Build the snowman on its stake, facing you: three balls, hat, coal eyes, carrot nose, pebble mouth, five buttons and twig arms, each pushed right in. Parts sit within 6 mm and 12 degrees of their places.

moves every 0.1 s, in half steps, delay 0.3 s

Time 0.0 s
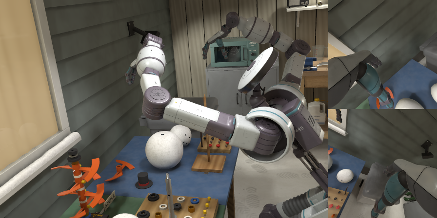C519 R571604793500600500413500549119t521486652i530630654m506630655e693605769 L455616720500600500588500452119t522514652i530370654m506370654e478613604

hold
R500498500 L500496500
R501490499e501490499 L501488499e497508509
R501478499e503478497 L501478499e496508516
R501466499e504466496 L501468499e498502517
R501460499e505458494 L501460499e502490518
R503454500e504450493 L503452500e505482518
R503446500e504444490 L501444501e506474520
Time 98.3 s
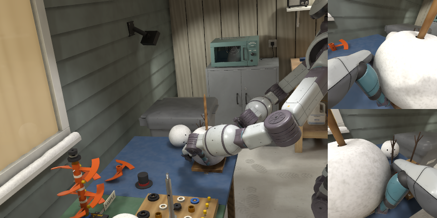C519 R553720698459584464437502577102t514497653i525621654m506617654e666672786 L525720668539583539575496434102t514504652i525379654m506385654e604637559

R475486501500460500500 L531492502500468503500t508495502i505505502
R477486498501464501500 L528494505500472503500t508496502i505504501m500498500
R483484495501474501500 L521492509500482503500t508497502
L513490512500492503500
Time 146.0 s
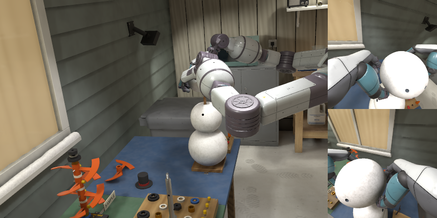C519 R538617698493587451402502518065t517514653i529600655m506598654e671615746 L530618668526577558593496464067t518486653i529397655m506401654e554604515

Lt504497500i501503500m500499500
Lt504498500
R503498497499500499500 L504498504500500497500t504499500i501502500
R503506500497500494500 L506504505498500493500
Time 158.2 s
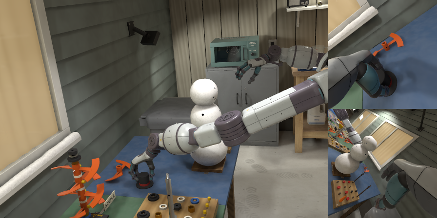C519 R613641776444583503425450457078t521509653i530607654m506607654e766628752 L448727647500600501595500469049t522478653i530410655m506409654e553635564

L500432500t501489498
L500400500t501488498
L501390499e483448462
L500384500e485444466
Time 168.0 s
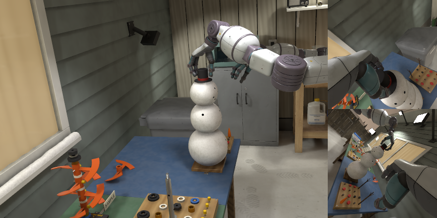C519 R605641784446583483445450433078t521509653i530607654m506607654e756627815 L539604684500600500579500439073t521489653i530396655m506396655e610586571

L500494500
L503466500
L507432498e500460508
L521406495e504448501
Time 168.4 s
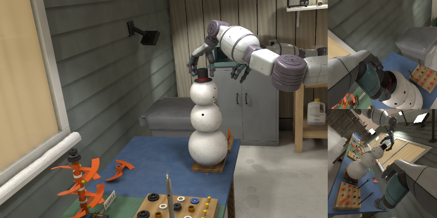C519 R605641784446583483445450433078t521509653i530607654m506607654e756627815 L539603684500600500579500439080t521493653i530392655m506392655e610586572

L538406489
L555432483
L557460480
L539488485
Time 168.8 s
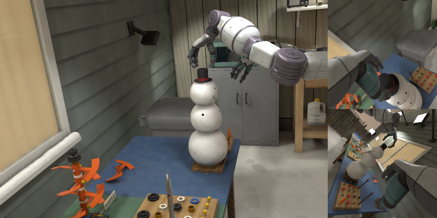C519 R605641784446583483445450433078t521509653i530607654m506607654e756627815 L543588683500600500579500439080t521493653i530392655m506392655e611577572

hold
hold
L499500501
hold
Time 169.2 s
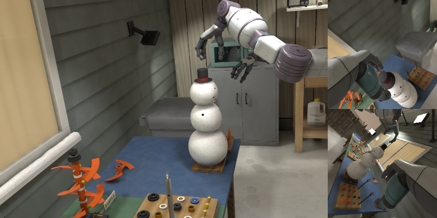C519 R605641783446583483445450433078t521509653i530607654m506607654e756627815 L551582680500600500579501439081t521493653i530392655m506392655e612576568

Li499499500m500501500
Lt500505500i498494500m500515495
Lt500512500i495487500m501541475
Lt500517499i493482498m502549453
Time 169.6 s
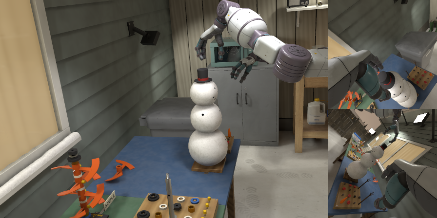C519 R605641784446583483445450433078t521509653i530607654m506607654e756627815 L551582680500600500579500439081t521493653i530392655m506392655e612576568

Lt500516499i494488499m502536450
Lt500510499i496492498
Lm501504487
L500500500m500501493
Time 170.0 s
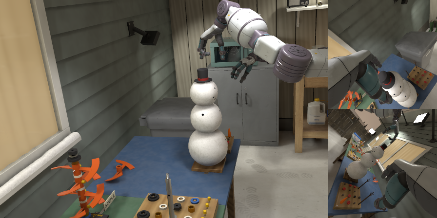C519 R605641784446583483445450433078t521509653i530607654m506607654e756627815 L551582680500600500579500439081t521509653i523374654m508442611e612576568

Lm500500494
L518504495
L549508486
L581512475e517506447
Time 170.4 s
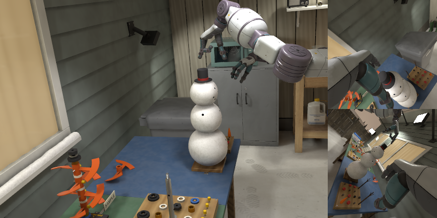C519 R605641784446583483445450433078t521509653i530607654m506607654e756627815 L551582680500600500579500439085t521513652i521371653m508446595e612576568

L602516470e522506436
L606532481499504501500t500494501i500503501
L596558503497508503500t500490502i500506502
L572578529496510502500t500487501i500510501
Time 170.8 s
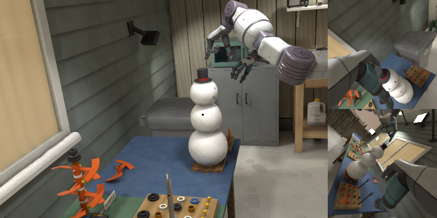C519 R605640784446583483445450433078t521509653i530607654m506607654e756627814 L565584676499600500579501439085t521513652i521371653m508445593e615577559

L544590552494514503500t500489501i500511501
L525598567496516504500i500511500e485536533
L516600570495516506500i500510500e484536540
L512594569496514507500t500499498i500510500e483538544
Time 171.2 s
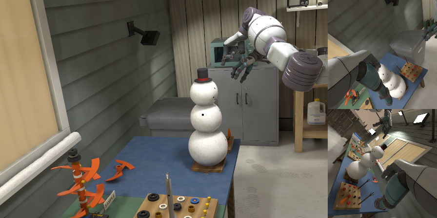C519 R605641783446583483445450433078t521509653i530607654m506607654e756627814 L580598680496600498575502434067t521501654i521382655m508445593e615583556

L512594569496516507500t500496499i500511500e484542549
L509598569496516507500t500492500i500511500e484544549
L508594571496516507500t500490500i500511500e487542548
L511598570497514506500t500490500i500511500e489546553
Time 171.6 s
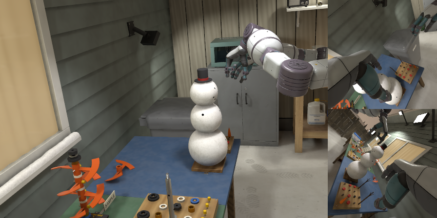C519 R605641783446583483445450433078t521509653i530607654m506607654e756627815 L583618694491599495567502426056t521496654i521394655m508445593e612591565

L511596570496514507500t500490500i501511500e492546553
L509596569497516509500t500491500i501511500e493546554
L506598569497516509500t500490500i501511500e495548555
L500600566496516507500t500490500i500505500e497548555
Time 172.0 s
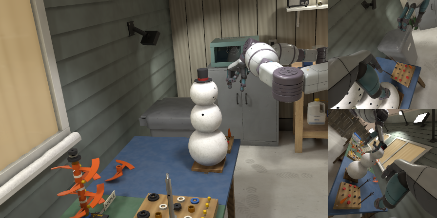C519 R605640784446583483445450433078t521509653i530607654m506607654e756627814 L584637708486599493559502419038t521485654i522407655m508446593e610600576

L491596565497516509500t500489500i500504500e499546557
L479598563497516509500t500490500i500502500e503544555
L469600559497516509500t501498499i501505499e503544555
L458594556497516509500t500499500i500501500
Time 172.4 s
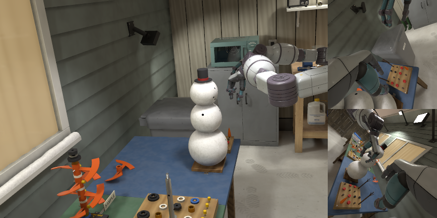C519 R605640784446583483445450433078t521509653i530607654m506607654e756627815 L584656721480598492549503413022t521473654i523416655m508446593e609609588

L451596552496514507500t500498500
L442592550497514509500t500495500i500502500
L438588548497516509500t500499500i500499500e509530558
L438590546497516509500t500499500e510528562
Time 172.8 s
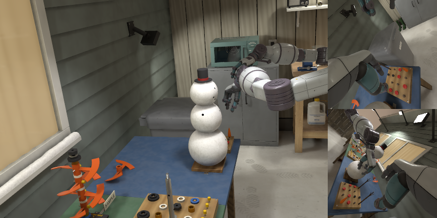C519 R605641784446583483445450433078t521509653i530607654m506607654e756627815 L577676733474596491539502408017t522469653i523419655m508446593e610617599

L436588547497516509500e513528568
L438590546497514509500e518534572
L439594544497514509500e522536576
L451584534497512509500e523534566
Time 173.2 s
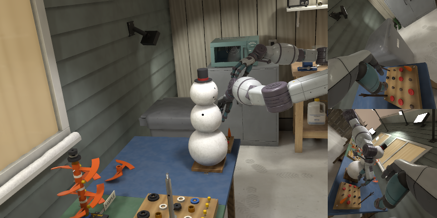C519 R605641784446583483445450433078t521509653i530607654m506607654e756627815 L564694743469595491529501404014t522467653i523418655m508445593e612623613

L471568519e520530543
L489548506
L494532500
L496518499
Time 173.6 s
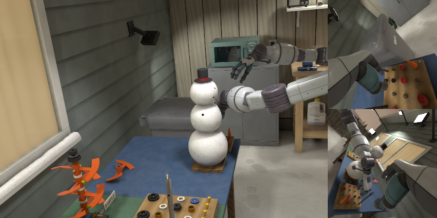C519 R605641784446583483445450433078t521509653i530607654m506607654e756627815 L555711750464593492521499402014t522466653i523418655m508445593e617629626

hold
hold
L500500500
hold
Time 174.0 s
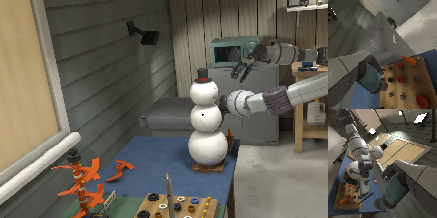C519 R605641783446583483445450433078t521509653i530607654m506607654e756627814 L555716750463593492521500402014t522466653i523418655m508445593e618632627

hold
L500502500
L500508500
L500512500
L500514500
L500512500
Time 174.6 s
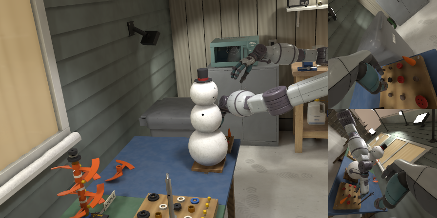C519 R605641784446583483445450433078t521509653i530607654m506607654e756627814 L555716750463593492521500402014t522466653i523418655m508445593e618632627

L500512500
L500512500
L500512500
L499512499
